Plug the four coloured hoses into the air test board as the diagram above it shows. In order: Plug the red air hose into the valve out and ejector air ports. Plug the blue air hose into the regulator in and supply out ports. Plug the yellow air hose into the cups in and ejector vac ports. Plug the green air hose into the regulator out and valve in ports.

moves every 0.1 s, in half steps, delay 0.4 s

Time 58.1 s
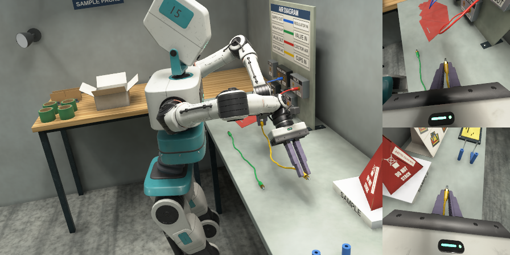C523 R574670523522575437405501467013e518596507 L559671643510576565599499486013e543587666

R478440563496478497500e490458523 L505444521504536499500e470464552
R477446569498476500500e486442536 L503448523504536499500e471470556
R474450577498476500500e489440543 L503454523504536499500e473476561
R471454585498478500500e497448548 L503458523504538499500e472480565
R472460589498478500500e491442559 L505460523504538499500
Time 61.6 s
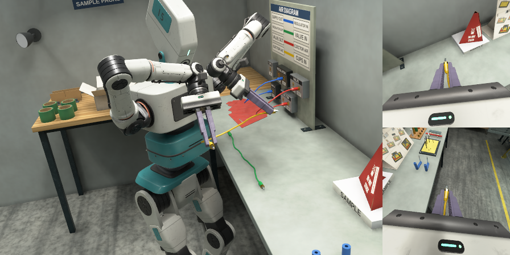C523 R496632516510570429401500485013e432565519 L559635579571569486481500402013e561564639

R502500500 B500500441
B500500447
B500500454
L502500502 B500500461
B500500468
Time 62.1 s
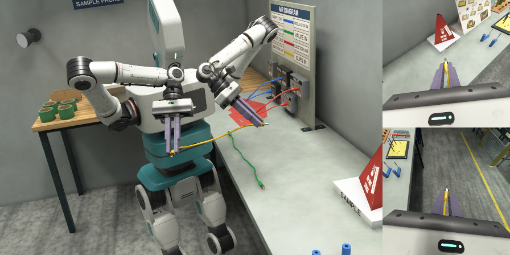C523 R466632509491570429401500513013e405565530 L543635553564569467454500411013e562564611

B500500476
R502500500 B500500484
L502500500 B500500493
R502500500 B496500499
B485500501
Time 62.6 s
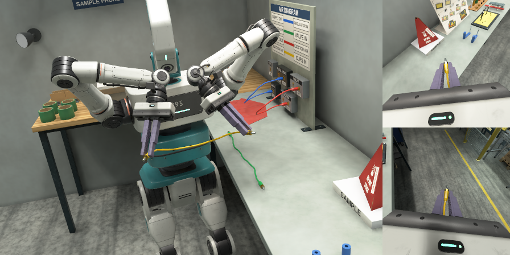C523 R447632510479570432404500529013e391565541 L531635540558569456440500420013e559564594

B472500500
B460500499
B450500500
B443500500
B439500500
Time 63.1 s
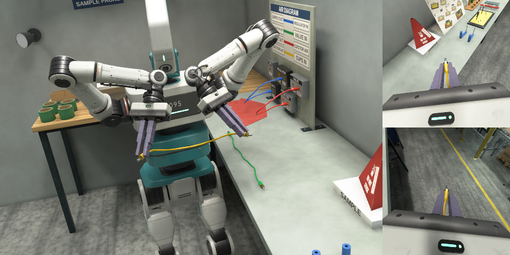C523 R444632512477570433405499532013e388565545 L528635540556569455438500422013e557564594

B439500500
B441500500
B447500500
B455500500
B465500500
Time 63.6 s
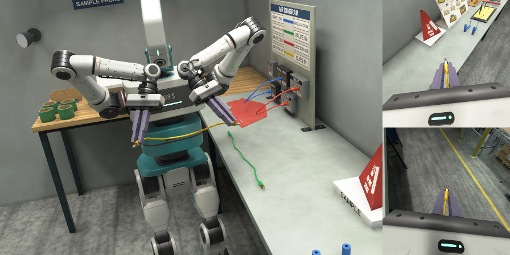C523 R436632540477570432405500532013e380565572 L520635567556569455438500422013e550564620

B477500500
B490500500
B498500503
B501500509
L500500500 B501500518
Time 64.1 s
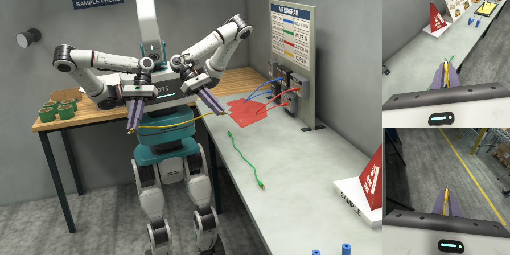C523 R428631566477570432405500532013e372565598 L512635594556569454438500422013e542564647

B500500526
B499500533
R502500500 L502500500 B499500541
B500500548
L502500502 B500500554
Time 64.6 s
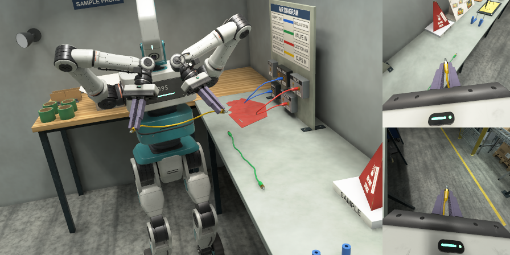C523 R430632568479570432404500530013e374565599 L514635598558569456440500420013e542564652

R502500500 B500500559
B500500565
B500500569
R502500500500498500500 B500500573
B500500576
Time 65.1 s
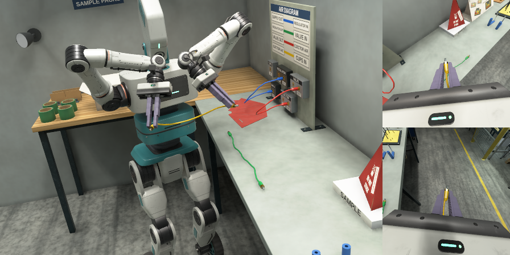C523 R449632568490570429401500513013e388565589 L527635611564569466454500411013e545564669

B500500579
B500500581
B500500581
B500500581
B500500580
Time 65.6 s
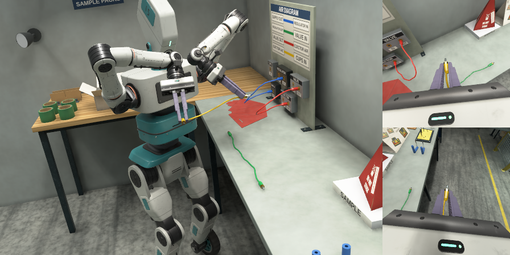C523 R479632574510570429401500486013e415565577 L542635637571569485479500402013e544564697

B500500579
B500500576
B500500573
B500500569
B500500565
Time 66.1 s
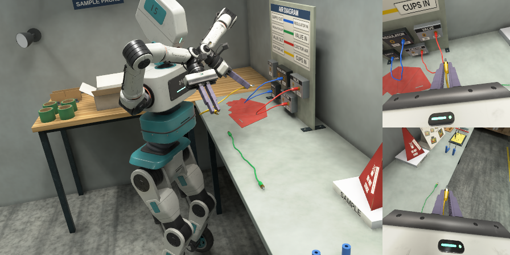C523 R510632591531570436410499456013e448565574 L550635669572569507511500401013e534564728

B500500559
B500500553
B500500547
R498500498 B500500540
B500500533
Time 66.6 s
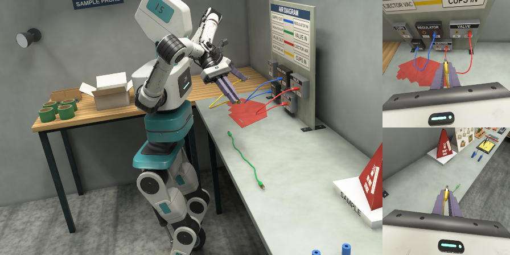C523 R532632613548570447426499433013e477565580 L549635700567569527538500407013e517564751

L500500498 B500500526
B500500518
R500500498 L500500498 B500500509
hold
hold
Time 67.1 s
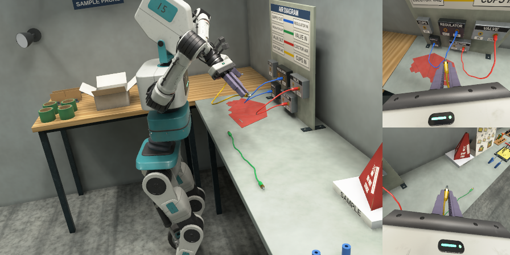C523 R542632629556570456439500421013e493565587 L544635718561569538553500415013e503564763

hold
R500498500500502500500
hold
R500500500
hold
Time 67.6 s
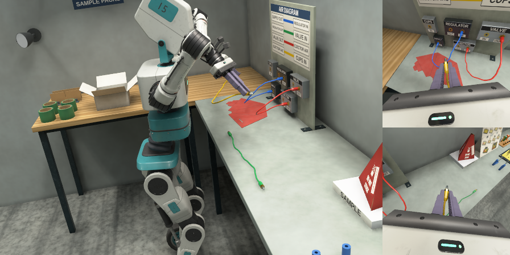C523 R544632632558570458441500419013e496565588 L542635721560569540556500417013e501564765

hold
R511506520506494499500 L508504515500504500500
R526514542512488498500 L519506533500508502500
R539522565518482499500 L530510553497512504500
R549528580523478497500 L537514564497516504500
R554532587525476496500 L538514570499516504500
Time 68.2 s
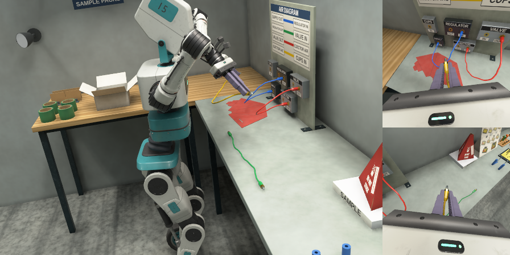C523 R544632632558570458441500419013e496565589 L543635721560569540556500417013e501564765

R554534587527474496500e532528503 L538514568499516504500e460558589
R549534588527474496500 L538514567500516502500e455558580
R545536588525476496500 L535512564500514502500
R543540589523476497500 L533510560500514502500
R541542589523476497500 L532510555500512502500
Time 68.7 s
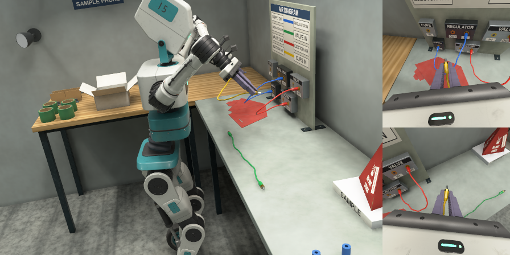C523 R556639652565574484457518411013e504571590 L552638737562572531544500410013e496575786

R537544589523478497500 L531510551500510502500
R533546590523480497500 L527510549500510502500
R531548590523480495500 L525510546500510502500
R531550590521480495500e534552529 L525508546500508502500
R531550590521480497500 L526508544500508502500
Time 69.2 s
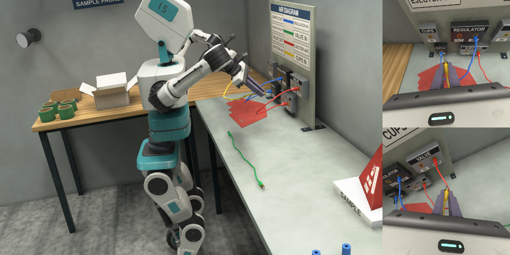C523 R568650677567573515478539410013e514581594 L561642754564574522532500405013e485592805

R529550589521480497500 L524508544500508502500
R529550589521480497500 L524508544498508502500
R529550589521480497500 L526508542498508502500
R529550589521480497500 L526510542500508502500
R530548583519484497500 L529510539500508500500
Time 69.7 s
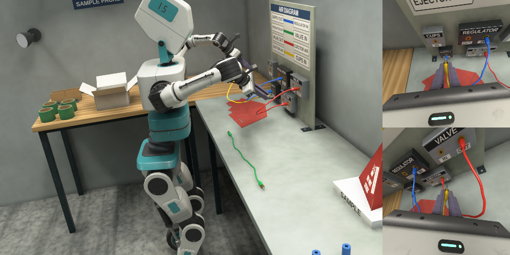C523 R577663702563566541495556417013e524595602 L569644767564576516523501403013e477603812

R534538568512490498500 L538512528500506500500
R535528552506494499500e504524551 L544514519e517482493
R527518532 L537512508
R517510519 L524508504
R509506509 L512504502
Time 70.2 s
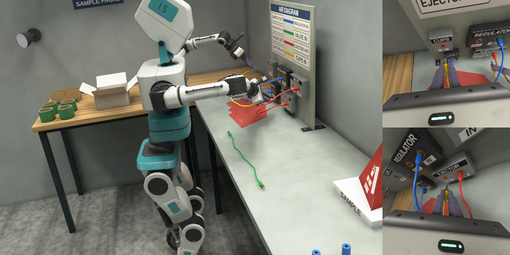C523 R585677725556556561509570429013e531616612 L576647778563577510516499401013e473609814

R503502505 L506502501
hold
hold
hold
R518500501
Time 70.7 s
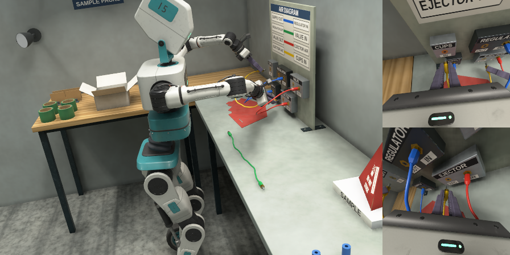C523 R591681732555554563510571430013e531620622 L584650780563577510515500401013e477606812

R534502501
R532502503 L502500500
R526500502500502498500
R522498503
R520500503
hold
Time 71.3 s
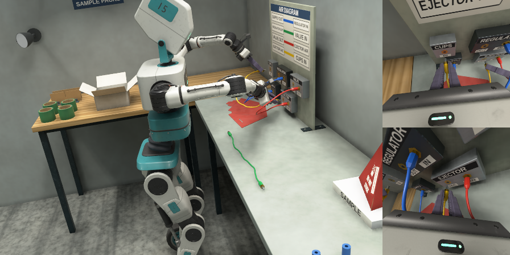C523 R594681733555554563510571430013e531619624 L584650780563577510515500401013e477606812

hold
hold
hold
hold
R522498501501502496500
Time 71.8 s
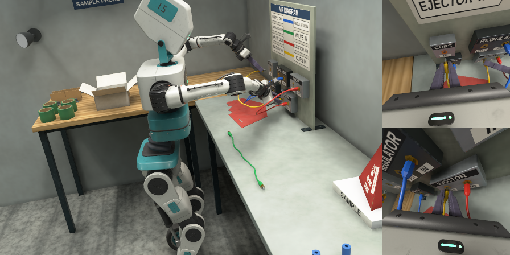C523 R598681733555554563510571430013e531619627 L584650780564577510515500401013e477606812

R532498503501504496500
R540496502501506496500
R548496503501506494500
R548496503
R538496502
